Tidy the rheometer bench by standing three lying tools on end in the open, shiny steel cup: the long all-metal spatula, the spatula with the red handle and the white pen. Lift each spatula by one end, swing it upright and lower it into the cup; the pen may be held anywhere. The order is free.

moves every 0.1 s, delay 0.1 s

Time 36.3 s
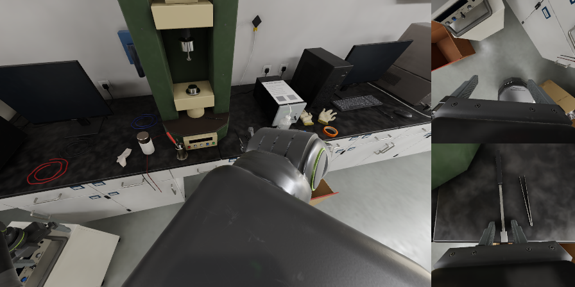C552 R549699395487588545596500528036e587607319 L346673256500600500554500584110e405613212

hold
hold
hold
hold
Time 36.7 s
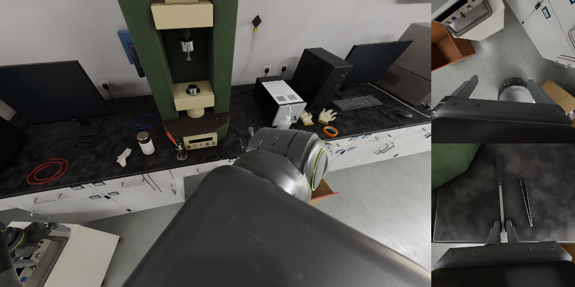C552 R549699395487588545596500528005e587607319 L346673256500600500554500584110e405613212

hold
hold
R500490497498503499500
R499478496494507498500
R495467495491509498500
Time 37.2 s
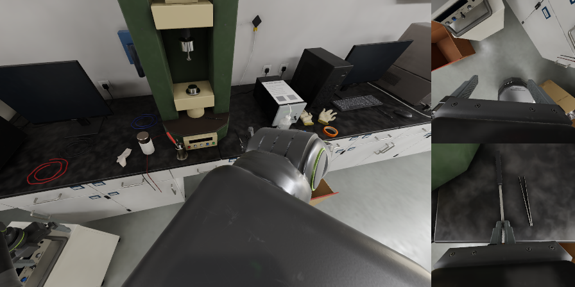C552 R549698394488589544596500527005e588606319 L346673256500600500554500584110e405613212

R491460494489511497500
R486456492488513497500
R483454490488514498500
R479454489488514500500
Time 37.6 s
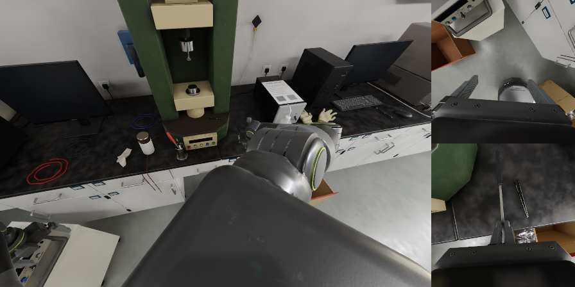C552 R544679392499596529600499507005e590588332 L346673256500600500554500584110e405613212

R476454489487514501500
R473454489487514501500
R470455489488514502500
R467457489488514503500
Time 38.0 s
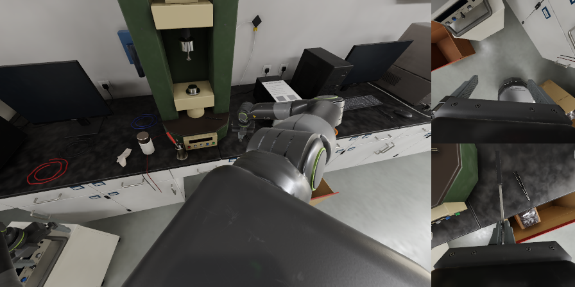C552 R533659387503599510599498486005e585573343 L346673256500600500554500584110e405613212

R465458489488514504500
R463460489488514504500
R461461490488514505500
R458464491488513506500
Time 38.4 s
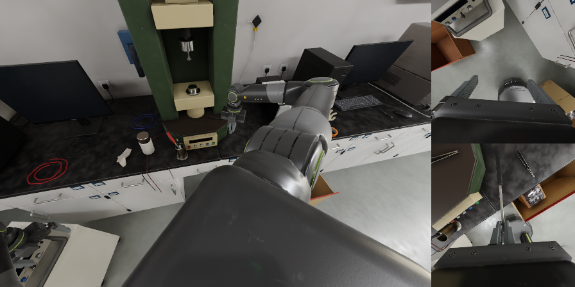C552 R517641383498600491594499465005e578569350 L347673256500600500554500584110e405614212

R457466492488513506500
R455469493488512507500
R453471495488512508500
R451474496487512508500
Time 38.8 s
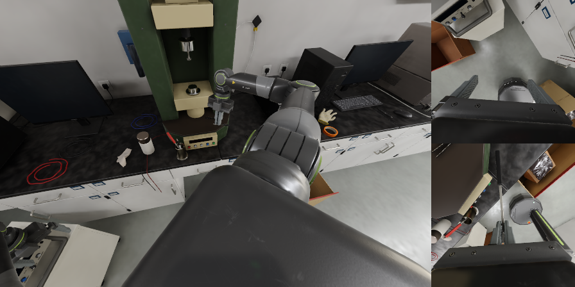C552 R498627380485596475585499448005e566578355 L347673256500600500554500584110e406614212

R451476497488511508500
R450479498488511509500
R450482499488511510500
R451487501488510510500
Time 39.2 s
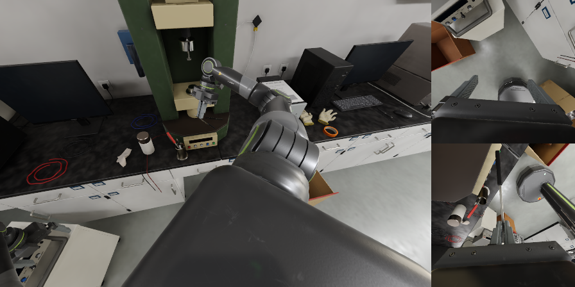C552 R476617379468586460575498434005e549588358 L347673256500600500554500584110e406614212

R452490502487509510500
R454496503487509510500
R457501504488508510500
R464508503488507510500
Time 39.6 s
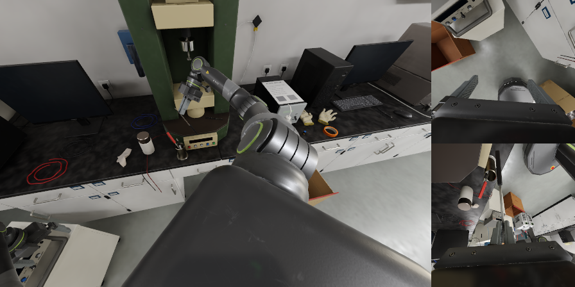C552 R454614381450571450566493425005e531594358 L347673256500600500554500584110e406614212

R472514502489507510500
R484517501491506508500
R493516500494504505500
R498510499
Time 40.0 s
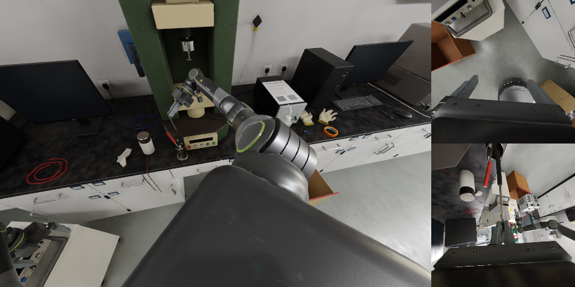C552 R444621382437555444560489421005e525599356 L347673256500600500554500584110e406614212

hold
hold
hold
hold
R501507498500500501500
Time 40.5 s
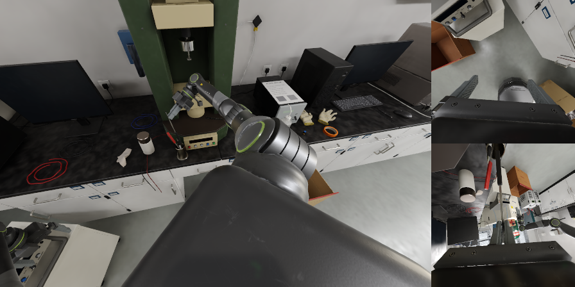C552 R443623382437554445560489421005e524599355 L347673256500600500554500584110e406614212

R502516498
R502523498
R502525498
R502528498
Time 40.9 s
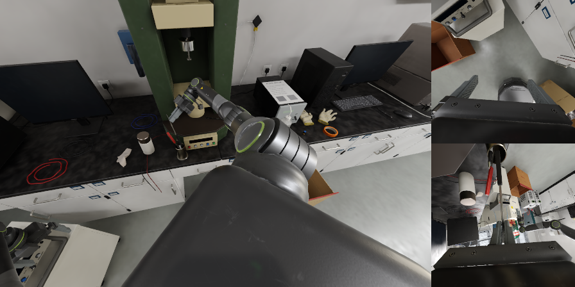C552 R444631383436553444560489421005e523602353 L347673256500600500554500584110e406614212

R502530499
R502527499
R502523498
R502519499
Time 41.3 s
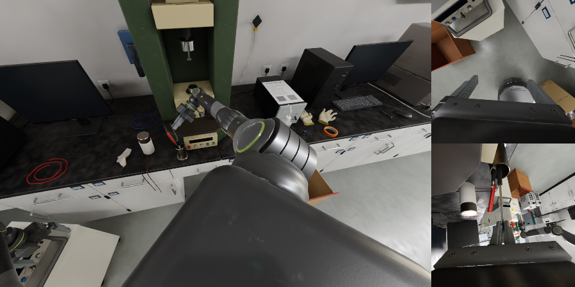C552 R444642383436553444560489421005e520604352 L347673256500600500554500584110e406614212

R502516498
R502513498501500500500
R504516498
R504516499
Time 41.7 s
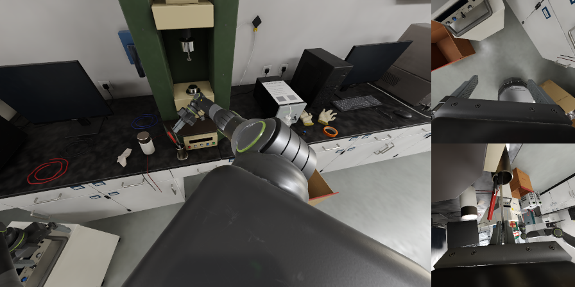C552 R444647384434550444561491421005e515604353 L347673256500600500554500584110e406614213

hold
hold
hold
R504508498501500498500
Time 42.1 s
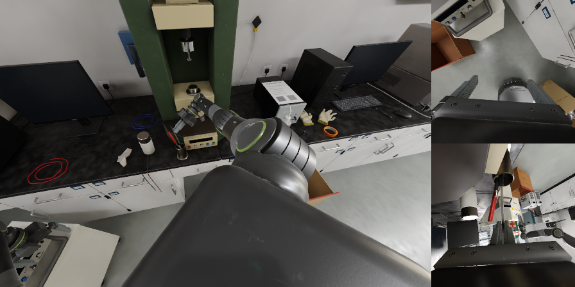C552 R444648384434550444560491421005e515604353 L347673256500600500554500584110e406614213

R503505498
R501501498500500499500
R500497498500500500500
R500489497
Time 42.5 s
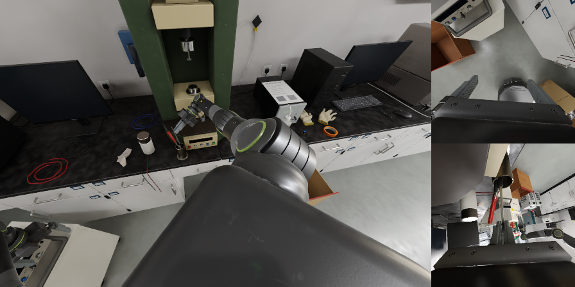C552 R444649383435551444560490421005e516604351 L347673256500600500554500584110e406614212

R501487496
R501487496500500501500
R501488497 L501499498
R501490497
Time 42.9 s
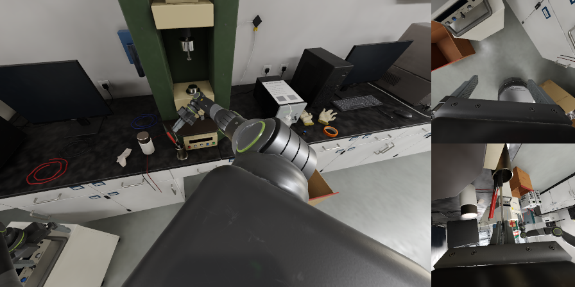C552 R444645383434550444561491421005e518605352 L347673256500600500554500584110e406614212

R500492497
R500495498
hold
hold
